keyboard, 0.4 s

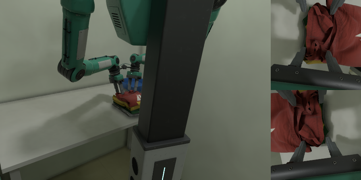R 22 506 1232, -5 95 -32, -64 21 74, 55. L -60 504 1158, 29 96 -4, 56 -20 -80, 55. Base. Camera 603, 3 38 92, 100 -9 0

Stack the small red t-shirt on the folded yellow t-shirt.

R> a15 r3 w17 q1 j1 L> a14 r3 w18
